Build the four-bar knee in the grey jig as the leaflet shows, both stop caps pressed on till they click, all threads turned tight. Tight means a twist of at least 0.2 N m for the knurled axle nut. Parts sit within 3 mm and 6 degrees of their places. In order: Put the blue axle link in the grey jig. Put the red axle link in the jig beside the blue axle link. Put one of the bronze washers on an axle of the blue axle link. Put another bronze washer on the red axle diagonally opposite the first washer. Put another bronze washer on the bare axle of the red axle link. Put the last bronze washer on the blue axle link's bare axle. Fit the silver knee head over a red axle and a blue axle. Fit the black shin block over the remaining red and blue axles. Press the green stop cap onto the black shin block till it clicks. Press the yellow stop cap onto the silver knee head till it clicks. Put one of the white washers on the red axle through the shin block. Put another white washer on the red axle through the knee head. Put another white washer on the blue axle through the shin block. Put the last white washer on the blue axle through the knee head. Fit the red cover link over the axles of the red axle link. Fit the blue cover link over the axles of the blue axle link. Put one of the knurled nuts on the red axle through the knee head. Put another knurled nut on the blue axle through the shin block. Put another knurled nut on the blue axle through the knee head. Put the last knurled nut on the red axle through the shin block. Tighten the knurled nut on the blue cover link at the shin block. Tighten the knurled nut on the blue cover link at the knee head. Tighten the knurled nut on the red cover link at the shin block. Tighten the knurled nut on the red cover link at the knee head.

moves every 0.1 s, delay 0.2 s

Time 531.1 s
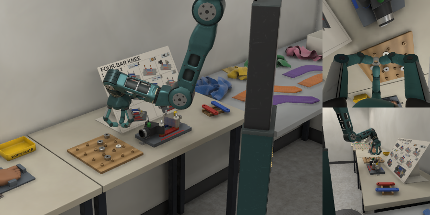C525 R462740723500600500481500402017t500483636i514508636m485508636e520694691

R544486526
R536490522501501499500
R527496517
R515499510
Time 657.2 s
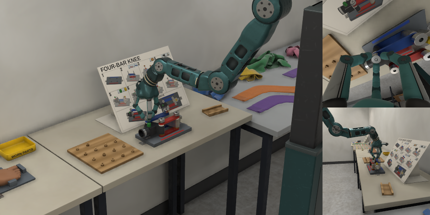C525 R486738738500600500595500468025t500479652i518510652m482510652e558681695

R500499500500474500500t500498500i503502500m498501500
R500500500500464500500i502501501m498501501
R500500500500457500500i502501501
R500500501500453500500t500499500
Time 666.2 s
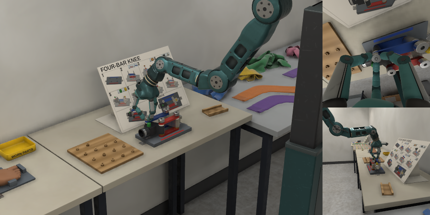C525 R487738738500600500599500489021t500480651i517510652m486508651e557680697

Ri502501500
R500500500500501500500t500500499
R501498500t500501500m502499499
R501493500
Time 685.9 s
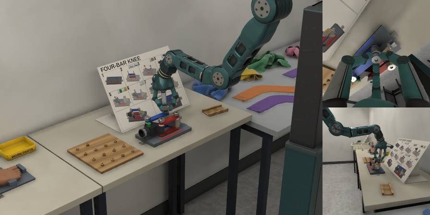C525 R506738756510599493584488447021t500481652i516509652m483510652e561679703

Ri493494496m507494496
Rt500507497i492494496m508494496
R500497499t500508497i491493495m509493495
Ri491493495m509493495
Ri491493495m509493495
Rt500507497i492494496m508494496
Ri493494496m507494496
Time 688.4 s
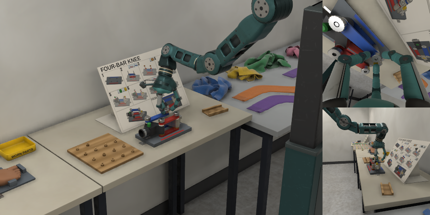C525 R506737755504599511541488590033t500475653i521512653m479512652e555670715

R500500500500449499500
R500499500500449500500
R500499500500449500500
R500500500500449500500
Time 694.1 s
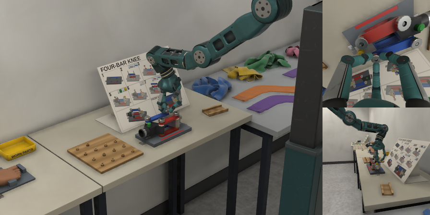C525 R506738755488599503404488526020t500481652i516509652m484509651e544662715

R500499500500542500500
R500499500500542501500
R500499500500543501500i488492493m512492493
R500499500500543500500
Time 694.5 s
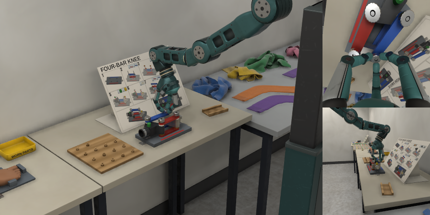C525 R506738755493599510437488577020t500481652i515509652m484509651e544659719

R500499500500543500500
R500499500500543500500
R500499500500542501500
R500499500500542501500
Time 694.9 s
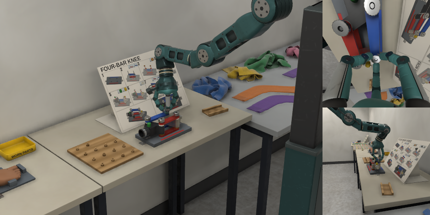C525 R506738755500599513495487599020t500481652i515509652m484509651e549664718

R500499500500543500500
R500499500500543500500
R500499500500542500500
R500499500500542500500
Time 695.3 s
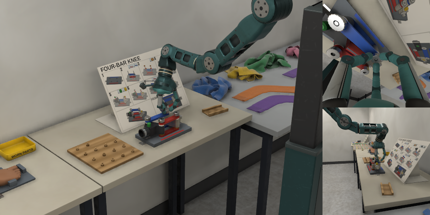C525 R506738755507599510554488584020t500481652i515509652m484509651e555670715

R500499500500542500500
R500499500500543500500
R500499500501543500500
R500499500501542500500
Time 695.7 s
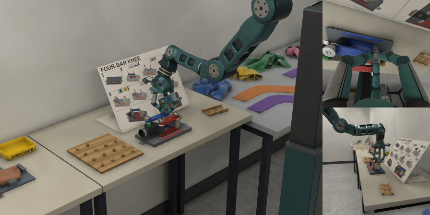C525 R506738755512599504592488537020t500481652i515509652m484509651e559675710

R500499500500539500500i488492493m512492493
R500499500500536500500i488492493m512492493
R500499500500529500500i488492493m512492493
R500499500501521501500i488492493m512492493
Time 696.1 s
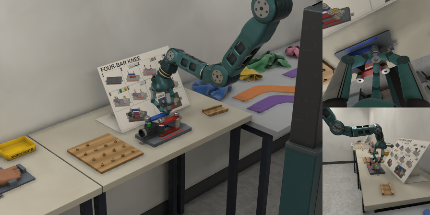C525 R506738756512599497597488478020t500481652i515509652m484509651e561678705

R500499500501512500500i488492493m512492493
Ri488492493m512492493
Ri488492493m512492493
Ri488492493m512492493
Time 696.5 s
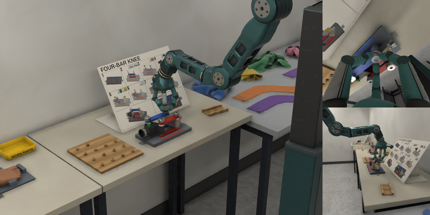C525 R506738756510599494584488448020t500481652i515509652m484509651e562680703

Ri488492493m512492493
Ri488492493m512492493
R500498500i489492493m512492493
Ri489492493m512491493
Ri489492493m512491493
Ri488491493m512491493
Ri488491493m512491493
Rt500508497i493494496m508494496
Rt500504498i496497498m504497498
R500498500500499500500t500501500i499500500m501500500
Rt500499500i501500500m499500500
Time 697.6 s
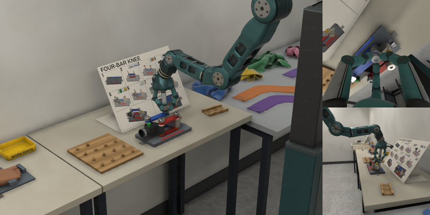C525 R506738756510599494584488447021t500481652i516509652m484510652e561679703

R500499499500499500500t500499500i501501500m499501500
R500499499500495501500t500498499i502501499m499501499
R501500499500488502500t500497499m498501499
R501500499501478503500t500497500i502501500m498501500
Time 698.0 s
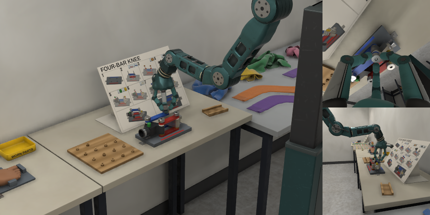C525 R506737756510599494585488449024t500479652i517510652m482510652e561679703

R501501499501468505500t500497501i503502501m498501501
R501501500501461506500m498501501
R502501500500456507500m498501501
R501501501500453506500t500499500
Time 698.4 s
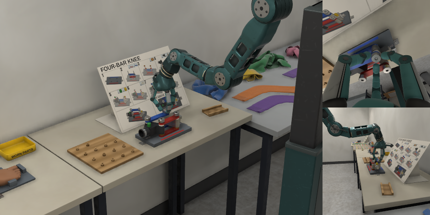C525 R506737755506600499598494483030t500476652i520511652m480512652e563680703

R500500501500452503500i501501500
R499500501500452500500
R499500501499452500500
R499500500499454500500
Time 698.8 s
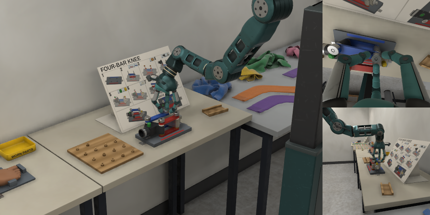C525 R506737755500600501587500549033t500475652i521512652m479512652e563676710

R500499500500457500500
R500499500500464500500
R500500500500472500500
R500501499500481500500
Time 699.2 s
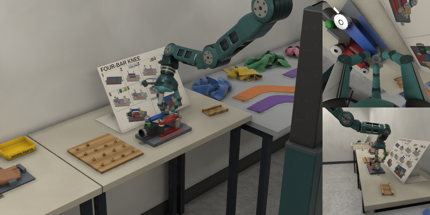C525 R506737755500600500539500592033t500475652i522513652m479512652e554665720

R500501499500491500500
R500500500
hold
hold
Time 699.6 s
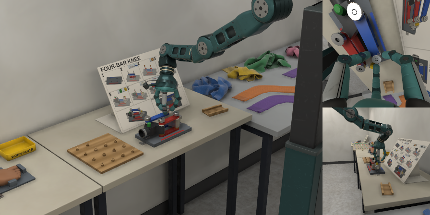C525 R506738755500600500517500598033t500475652i522513652m479512652e549657725

hold
hold
R499501501
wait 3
R500501500t500502500i498499500m502499500
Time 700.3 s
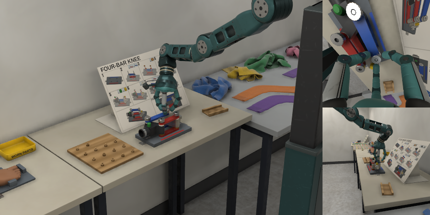C525 R506738756500600500518500598033t500475652i522513652m479512652e548656725

R500501500500501500500t500505500i496498500m504497500
hold
R500500500500501500500t500505500i496498500m504498500
R500500500500501500500t500503499i497498499m504498498
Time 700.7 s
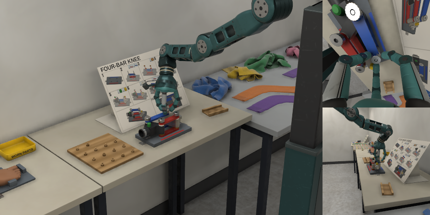C525 R506738756500600500518500598028t500478652i520511652m481511653e548656726

R500500500500502500500t500510496i488493494m513492493
Rt500510495i488493493m514492492
R500500501500502500500t500510495i488493493m514492493
R500500501500508500500t500510495m514492493
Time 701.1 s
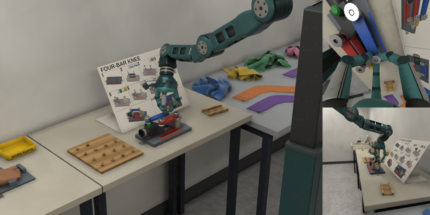C525 R506738756500600500520500598020t500481652i516509651m484509652e548657725

R500499500500516500500
R500499500500523500500t500511495i488493494
R500500500500529500500m514491492
R500500501500532500500
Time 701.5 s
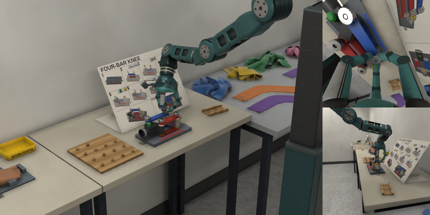C525 R506738756500600500536500593020t500481652i515509651m484509652e551660723

R500499500501532500500
R500499500501532500500
R500500500500532501500
R500500501500532501500
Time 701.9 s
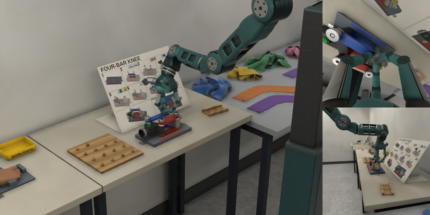C525 R506738756500600500573499568020t500481652i515509651m484509652e558670717

R500499500500532500500
R500499500500532500500
R500500500500532500500
R500500500501532500500
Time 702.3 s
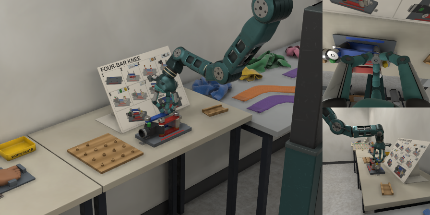C525 R506738756500600500596500527020t500481652i515509651m484509652e563677709

R500499500501531500500t500510495i489493494m513492493
R500499500500532500500
R500500501500531500500
R500500500500526500500
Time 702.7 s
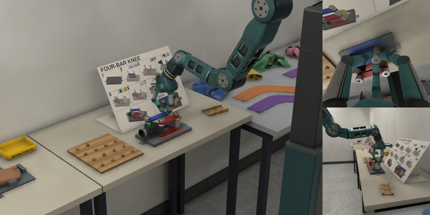C525 R506738756500600500598500481020t500481652i515509651m484509652e566681703

R500499500500520500500m514491493
R499499500500512500500m514491492
Rm514491492
Rt500511495i487492493m515490492
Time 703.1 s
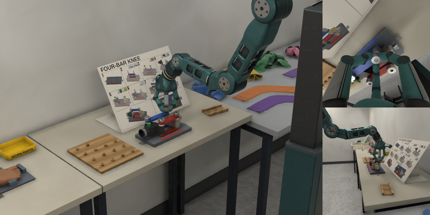C525 R506738756500600500586500448020t500481651i515509651m484509652e567683699

Rt500513494i485491491m517489490
Rt500511495i487493493m514491492
R500499500500499500500t500503499i496497498m505497498
Rt500499500i501500500m499500500
R500500500500498500500t500499500i501501500m499501500
R500500500t500498500i501501500m499501500
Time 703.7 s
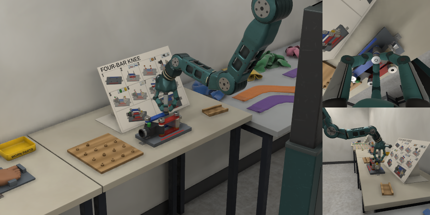C525 R506738756500600500585500447021t500481652i516509651m483510652e567683699

R500500500500498500500t500498500i502501500m498501500
R500499500500497500500t500497500i502501500
R500499500500492500500t500499500
R501499500500485500500t500498500i502501500m498501500
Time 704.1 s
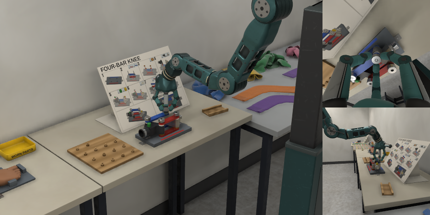C525 R506738756499600500586501450026t500478652i518511652m481511652e567683699

R501499500500474499500i502501500m498501500
R500499500500465499500t500498501i502501501m498501500
R500500500500458500500
R500500500499454500500
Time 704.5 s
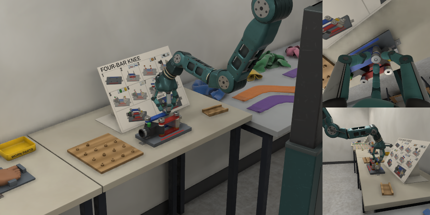C525 R506738756500600501597500476031t500476652i520512652m479512652e567682701

R500500501499453500500i501500500
R499499501500452501500
R500500501500452500500
R500500500500452500500
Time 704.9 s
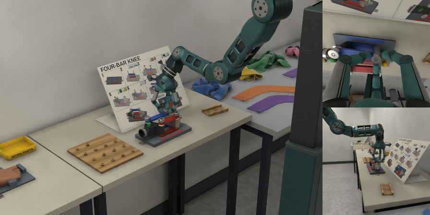C525 R506738756500600500591500541033t500475653i522512652m479512652e563677709

R499499500500456500500
R499500500500460500500
R500500500500468500500
R500501500499476500500
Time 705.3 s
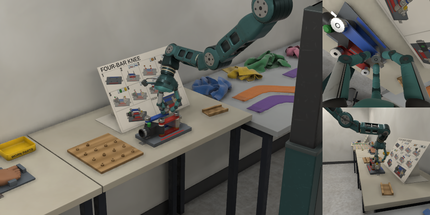C525 R506738756500600501546500589033t500475653i522513652m479512652e555667720

R500501500500487500500
R500500500500495500500
hold
R500499500
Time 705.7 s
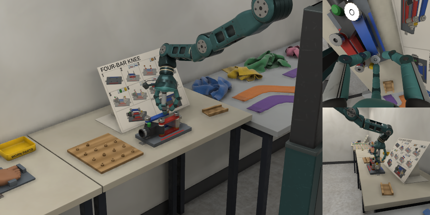C525 R506738756499600500518500598033t500475653i522513652m479512652e548656726

hold
hold
R500501500500501500500t500504500i498499500m502499500
Rt500506500i496498500m504498500
R500501500500501500500t500506500
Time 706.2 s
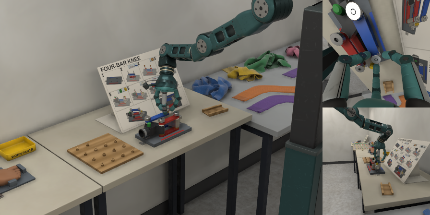C525 R506738756500600500517500599033t500475653i522513652m479512652e548656726

R500500500500501500500i496498500m504498500
R500500500500502500500t500503499i497498499m502499499
Rt500508496i492495496m508495496
R500500501500501500500t500509496i491495495m509495495
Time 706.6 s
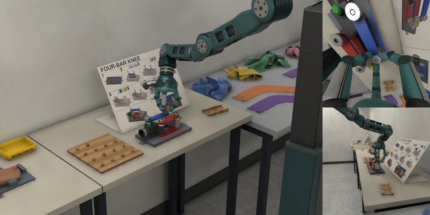C525 R506738756500600500519500598024t500480653i518510652m482510652e548656726

R500500501500502500500t500508496
R500500501500508500500
R500499501501515500500t500509496i490494495m510494495
R500499501501522500500t500511495i489493494m512493494
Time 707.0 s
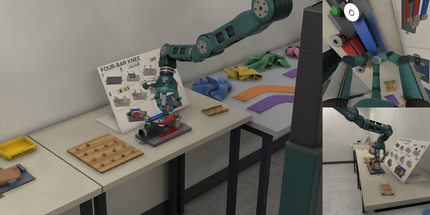C525 R506738756500600500521500598021t500482652i517510651m483510651e549657725

R500500501500527500500t500513494i487492493m514492493
R500500501500530500500i486492492m515491492
R500499501500530500500t500514493i485491491m516491491
R500499501500530501500i485491492m515491491
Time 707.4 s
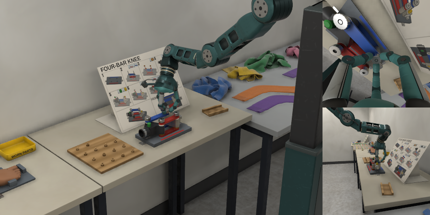C525 R506738756500600500549500587020t500482652i516509651m484509651e554665721

R500500501500530501500i486492492
R501499500501530500500
R500499500501529500500
R500499500500525500500i485491492m515491491
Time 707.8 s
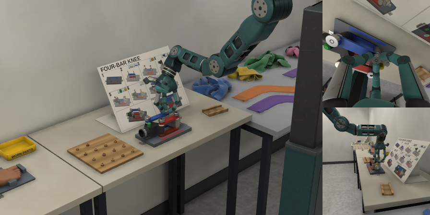C525 R506739756500600499581501558020t500482652i516509651m484509651e560673714

R500499501500519500500
R500499501500511500500t500514493i485491491m516490491
hold
hold
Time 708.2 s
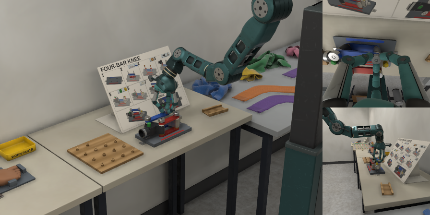C525 R506738756500600500597500526020t500482652i516509651m484509651e564678708

Rt500517491i482489488m520488487
R501499500500502500500t500526485i471483479m530482477
R501499500500508500500t500527483i470482477m532481475
R500499500500513500500t500527483i470482476m532481475
R500499501501515500500m532481475
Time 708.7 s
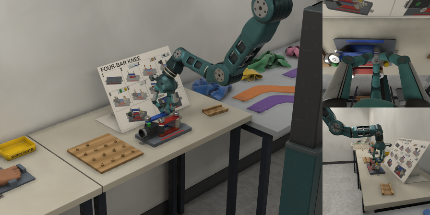C525 R506739756500600500598500522019t500483652i515509651m484509651e564678708

R500499501501514500500
R500499500500509500500
R500499500500504500500
hold
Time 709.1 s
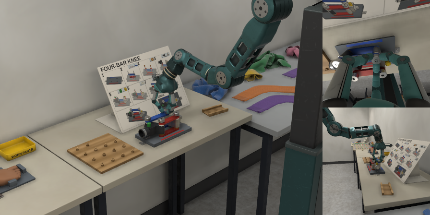C525 R506739756500600500600500503018t500483651i515509650m484509651e565680705

hold
R500499501500507500500
R500499501500514500500
R500499500500516500500
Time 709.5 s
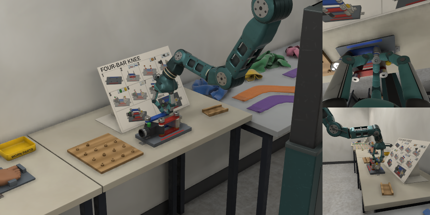C525 R506739756500600500600500501018t500483651i515509650m484509651e565680705

R500499500500515500500
R500499501500510500500
R500499501501505500500
hold
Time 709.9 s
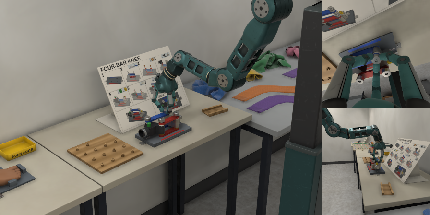C525 R506739756500600500598500481018t500483651i515509650m484509651e566681702

Rm532480474
R500499500500502500500
R500499500500507500500
R500499501500513500500
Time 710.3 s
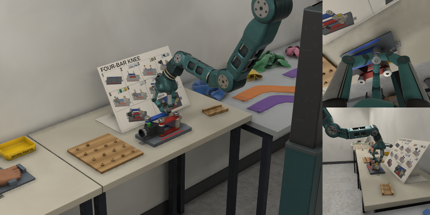C525 R506739756500600500598500478018t500483651i515509650m484509651e566682702

R500499500500516500500
R500499500500516500500
R500499501500511500500
hold
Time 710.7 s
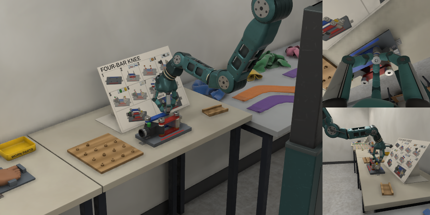C525 R506739756500600500594500465018t500483651i515509650m484509651e567682700

hold
Rt500520489i476486484m526484482
R500499500500500500500t500507497i491495496m510494496
Rt500499500i501500500m500500501
R500499500500500500500t500499500m499500500
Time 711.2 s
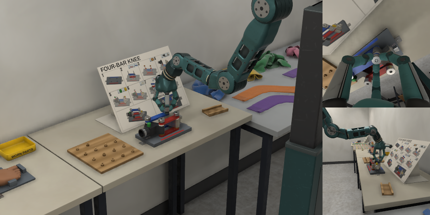C525 R506739756500600500590500457018t500483651i515509650m484509651e567683700

R500499500500500500500t500499499i501501499m499501499
R500499500500498500500t500498500i501501500m499501499
R500499500500493500500t500498500i502501500m499501499
R501498500500486500500t500498500
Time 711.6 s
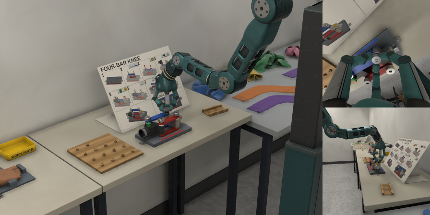C525 R506738756500600500591500458024t500481652i517510651m481511652e567683700

R501499500500476500500
R501500500500467500500t500498500i501501500
R500501500500460500500t500497501i502501501m499501501
R500500500500456500500t500497501i502501501m498501501
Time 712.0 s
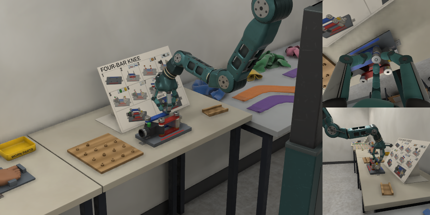C525 R506738756500600500597500478027t500479651i519511651m480511651e566682702

R499500500500455500500i502501501m498501501
R499500501500455500500
R500500501500458500500
R500499500500462500500
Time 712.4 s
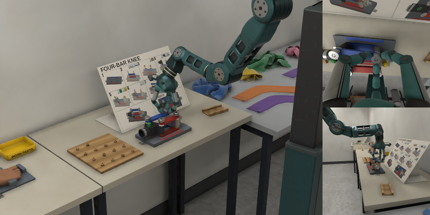C525 R506738756500600501592500538031t500476652i521512652m479512652e563677710

R500500500500469500500
R500501500499477500500
R500501500500487499500
Rt500499500
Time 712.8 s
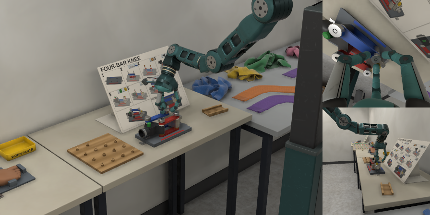C525 R506738756499600500558500581033t500475652i521512652m479512652e556668718

R500500500500500500500
hold
hold
Rt500503500i498499500m502499500
